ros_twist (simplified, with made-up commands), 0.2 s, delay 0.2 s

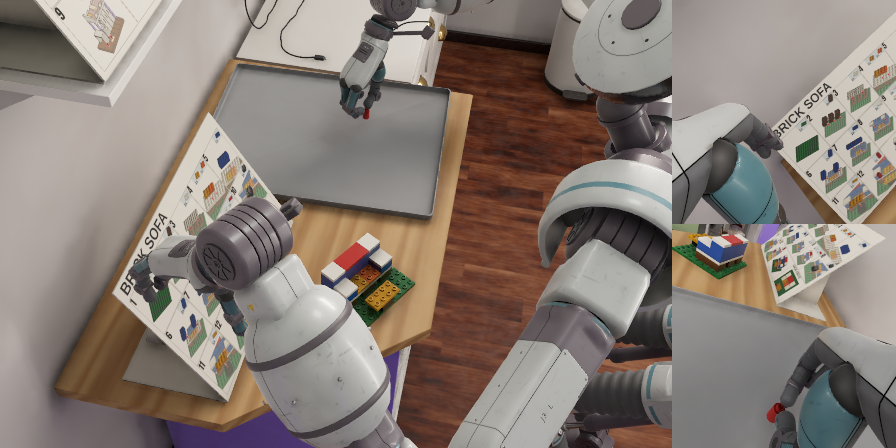R 700 -130 61, -1 1 -100, 24 97 1, 1, tips 24 40 133, 27 68 136, 9 55 82. L 579 605 302, 0 0 -100, -100 0 0, 119, tips 21 14 152, 30 -130 154, 6 -130 154. Base. Camera 107 1064 1183, 32 -58 -75, -87 -49 1

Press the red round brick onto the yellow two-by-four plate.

right_twist: {linear: {x: -0.112, y: 0.193, z: 0.034}, angular: {x: 0.02, y: 0.04, z: 0.00}}
right_gripper: {position: 0.000}
right_thumb: {thumb_x: 0.000, thumb_y: 0.000, thumb_z: 0.000}
right_index: {index_x: 0.000, index_y: 0.000, index_z: 0.000}
right_middle: {middle_x: 0.000, middle_y: 0.000, middle_z: 0.000}
left_twist: {linear: {x: 0.000, y: 0.000, z: 0.000}, angular: {x: 0.00, y: 0.00, z: 0.00}}
left_gripper: {position: 0.119}
left_thumb: {thumb_x: 0.000, thumb_y: 0.000, thumb_z: 0.000}
left_index: {index_x: 0.000, index_y: 0.000, index_z: 0.000}
left_middle: {middle_x: 0.000, middle_y: 0.000, middle_z: 0.000}
cmd_vel: {linear: {x: 0.000, y: 0.000}, angular: {z: 0.00}}
